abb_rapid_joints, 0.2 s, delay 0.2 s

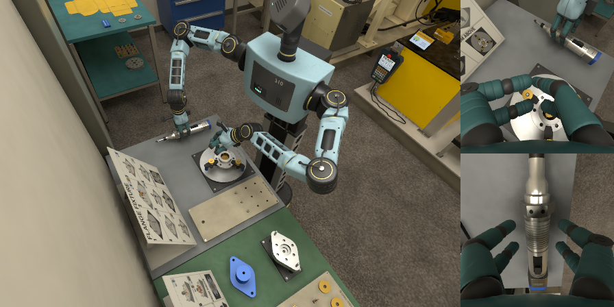R joints 40 84 -74 123 -111 66 -27, 323 -334 33, -4 2 -100, -35 -94 -1, 56, tips 18 -36 131, 19 36 131, -19 36 131, -19 -36 131. L joints 81 33 -104 130 -139 43 -46, 343 -89 172, 23 -68 -69, -95 -32 0, 0, tips 1 -1 132, 19 -13 105, -19 -12 105, -19 12 105. Torso joints 804. Base. Camera 845 428 1079, -45 -38 -81, -69 72 5
T_ROB_R: MoveAbsJ [40.5,83.8,-73.7,122.9,-111.3,66.4,-27.0], vmax, fine, tool0;
T_ROB_R: g_MoveTo 55.9;
T_ROB_R: Set_thumb [18.4,-36.4,130.5];
T_ROB_R: Set_index [18.6,35.7,131.1];
T_ROB_R: Set_middle [-18.6,36.1,131.2];
T_ROB_R: Set_ring [-18.6,-36.2,131.4];
T_ROB_L: MoveAbsJ [80.8,32.9,-103.7,129.9,-138.5,42.5,-46.3], vmax, fine, tool0;
T_ROB_L: g_MoveTo 0.0;
T_ROB_L: Set_thumb [1.3,-0.8,132.5];
T_ROB_L: Set_index [18.6,-13.0,105.3];
T_ROB_L: Set_middle [-18.6,-12.3,105.2];
T_ROB_L: Set_ring [-18.6,12.3,105.2];
Set_torso [803.7];
Set_base [0.0,0.0,0.0];

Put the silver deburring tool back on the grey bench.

T_ROB_R: MoveAbsJ [46.4,91.1,-66.8,130.9,-100.8,75.0,-28.5], vmax, fine, tool0;
T_ROB_R: g_MoveTo 56.3;
T_ROB_R: Set_index [18.6,35.7,131.2];
T_ROB_R: Set_middle [-18.6,36.0,131.3];
T_ROB_R: Set_ring [-18.6,-36.1,131.5];
T_ROB_L: MoveAbsJ [80.9,32.9,-103.7,129.9,-138.5,42.5,-46.3], vmax, fine, tool0;
T_ROB_L: Set_thumb [0.9,0.0,132.2];
T_ROB_L: Set_index [18.6,-12.8,105.2];
T_ROB_L: Set_middle [-18.6,-12.4,105.1];
T_ROB_L: Set_ring [-18.6,12.4,105.1];
